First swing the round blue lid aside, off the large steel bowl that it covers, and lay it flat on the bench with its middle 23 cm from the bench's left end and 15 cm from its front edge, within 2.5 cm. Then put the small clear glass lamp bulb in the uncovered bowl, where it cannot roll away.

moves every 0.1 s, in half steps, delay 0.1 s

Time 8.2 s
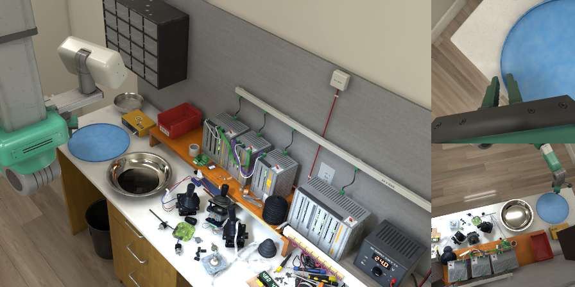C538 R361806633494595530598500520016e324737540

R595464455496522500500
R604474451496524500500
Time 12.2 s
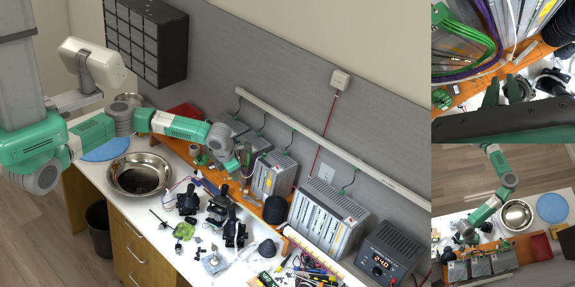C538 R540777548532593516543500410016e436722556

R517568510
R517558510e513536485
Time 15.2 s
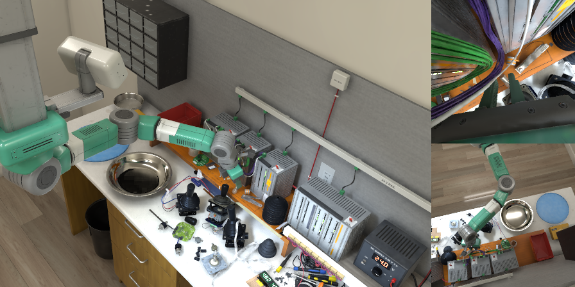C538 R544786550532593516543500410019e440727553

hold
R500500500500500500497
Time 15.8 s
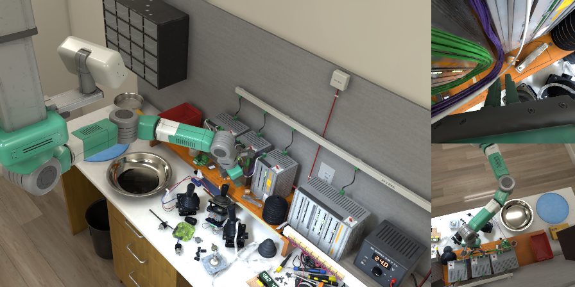C538 R544786550532593516543500410009e439727553

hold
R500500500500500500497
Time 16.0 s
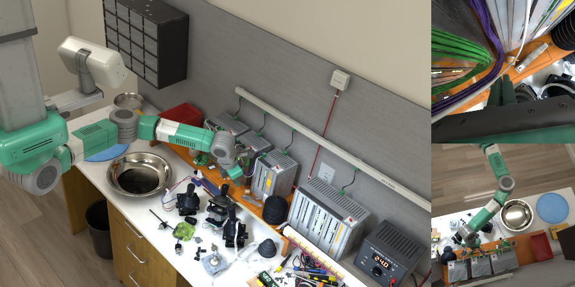C538 R544786550532593516543500410003e439727553

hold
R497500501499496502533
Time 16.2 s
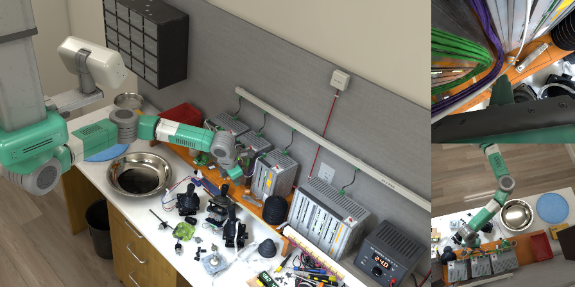C538 R544786550532593516543500410000e439727553

R493502500496488502500
R489504503493480505500
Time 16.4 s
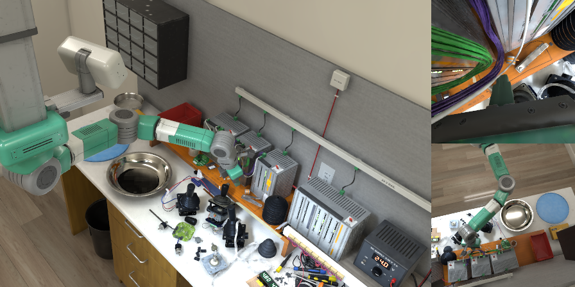C538 R544786550532593516544500410004e439727553

R484506504492472507500
R481506505492468509500
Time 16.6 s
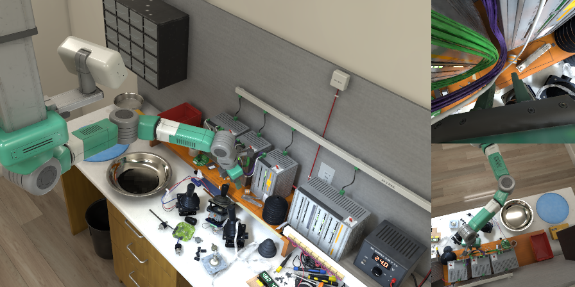C538 R543786550529594516550499414033e440727553

R478506506492466509500
R478506506492464509500
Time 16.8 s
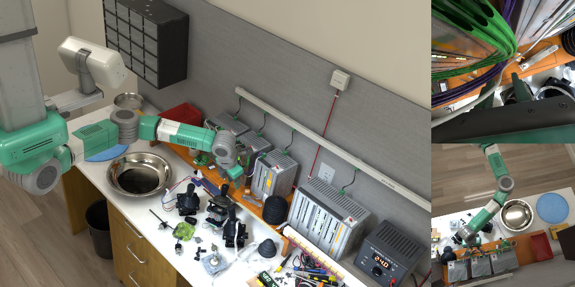C538 R541787551524596516560498420033e441727552

R478508506493464508500
R481510505493468508500
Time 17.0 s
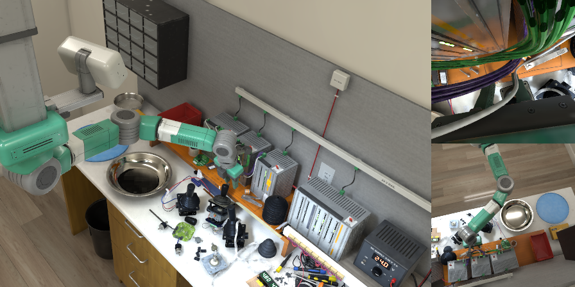C538 R538788551519597516570498429033e441727552

R481512505495472509500
R488518505497480505500
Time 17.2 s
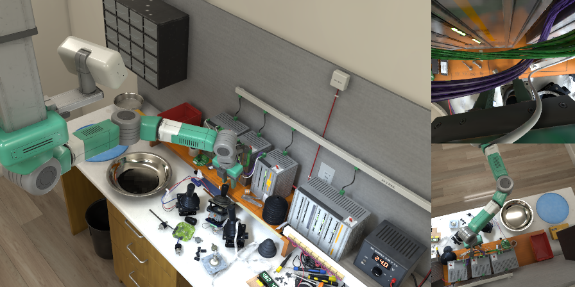C538 R536789552515598516578499438033e442727551

R496524502499490502500
R499528502
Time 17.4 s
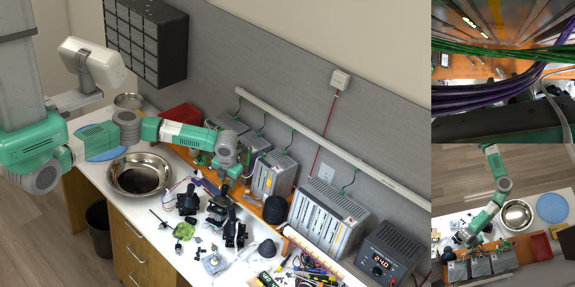C538 R535790553511598516583500444033e442728551

R501526503
R501520503
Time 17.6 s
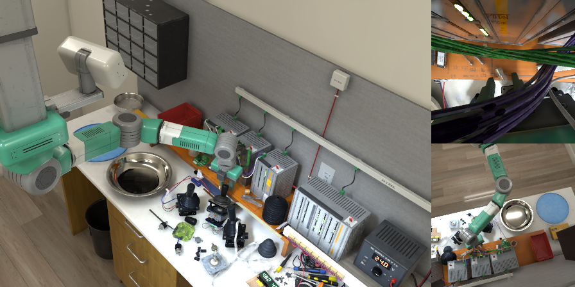C538 R535793553511598516584500446033e442729550

hold
hold
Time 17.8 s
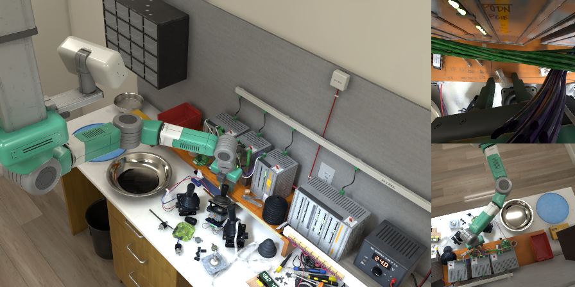C538 R535796553511598516584500446033e443730550

R502502501500500500497
hold
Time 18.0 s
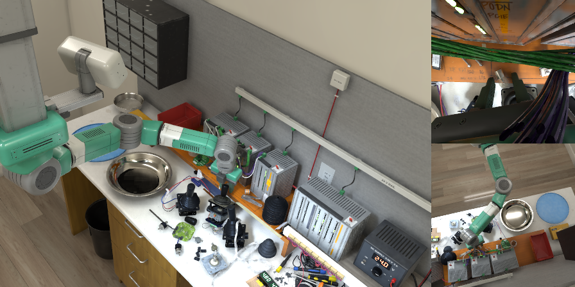C538 R535796553511598516584500445033e443730550

R500502500500500500497
hold
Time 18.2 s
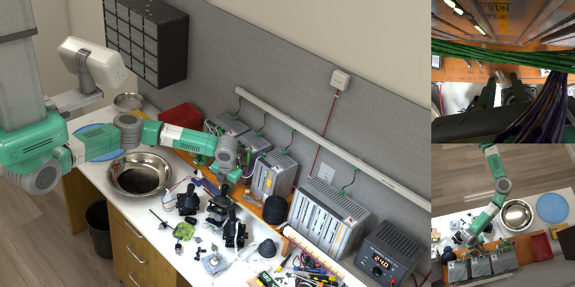C538 R535796553511598516584500445030e443730550

R499502502500498500497
hold
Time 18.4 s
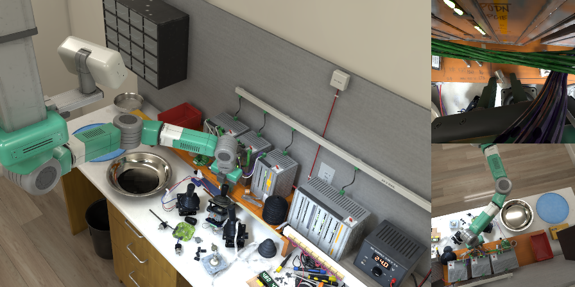C538 R535796553511598516584500445027e443730550

R499502502502500501497
hold
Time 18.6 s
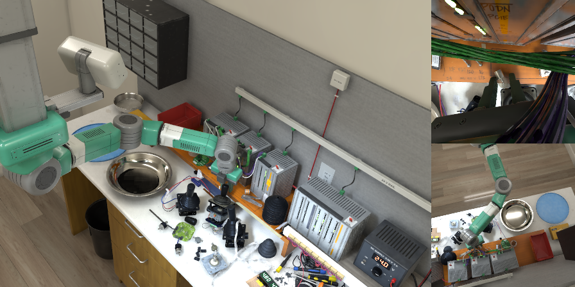C538 R535796553511598516584499446024e443730550

R499502502500500500497
R499502502500500500500
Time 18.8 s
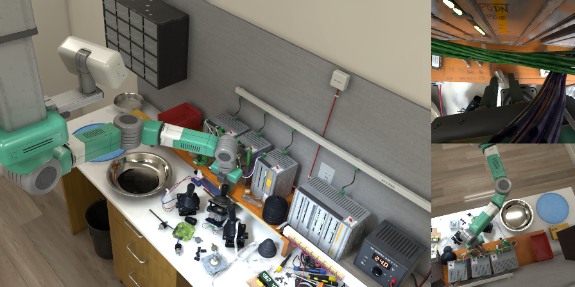C538 R535796553510598516584500446021e443730550

hold
hold
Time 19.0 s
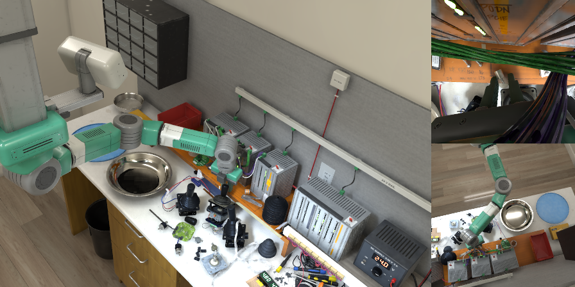C538 R535796553511598516584500446020e443730550

R499498502
R499484502
R500468500
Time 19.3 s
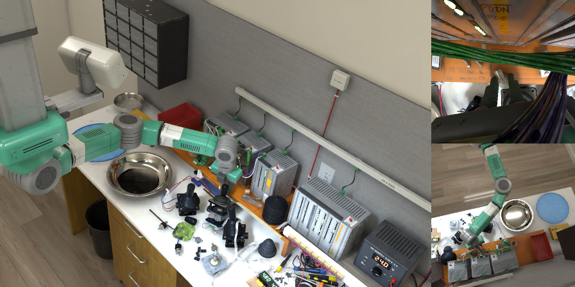C538 R535796553510598516584500446020e443730550

R500460500
R500458500
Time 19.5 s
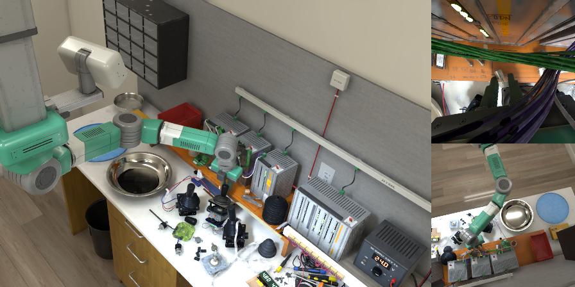C538 R535792553511598516584500446020e443728550

R500460500
R501464498
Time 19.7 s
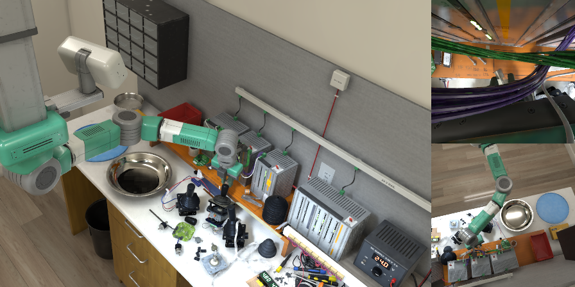C538 R535788553510598516584500446020e442726551

R500478500
hold
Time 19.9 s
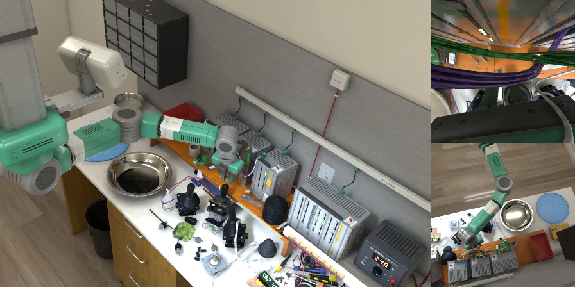C538 R535784553511598516584500446020e442724551

hold
hold
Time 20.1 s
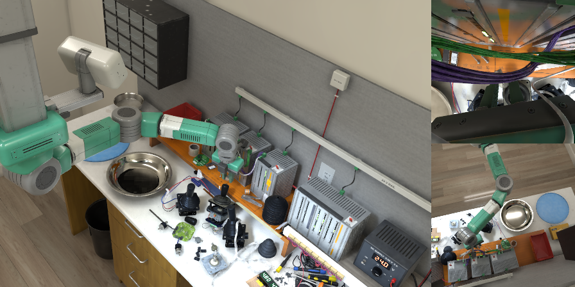C538 R535783553510598516584500446020e442724551

R495476501e495498504
R482454503e483488513
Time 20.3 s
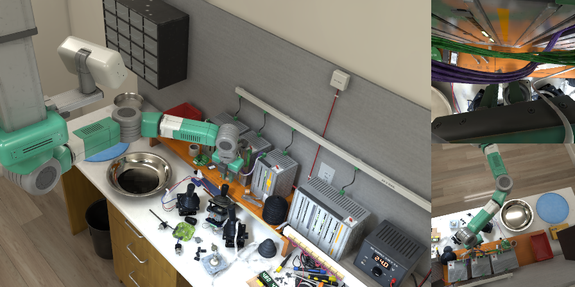C538 R535783553510598516584500446020e443724551

R457446515e457480531
R431454523503500499500
